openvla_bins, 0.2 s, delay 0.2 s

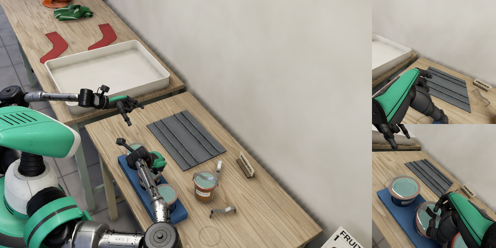R -143 182 1370, -19 67 72, 63 -48 62, 10, tips 18 28 107, 18 63 108, 6 45 64, -10 42 57, -22 41 51. L -215 -39 1490, 69 68 24, -37 61 -70, 71, tips 15 12 123, 15 -105 123, 6 -44 74, -9 -40 66, -21 -39 60. Base. Camera 1186, 5 -74 -68

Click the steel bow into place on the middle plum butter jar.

128 127 127 128 128 128 30 128 129 128 128 127 128 128 127 131 128 127 130 128 128 130 128 128 128 128 128 128 189 128 128 128 128 128 128 128 128 128 128 128 128 128 128 128 128 128 128
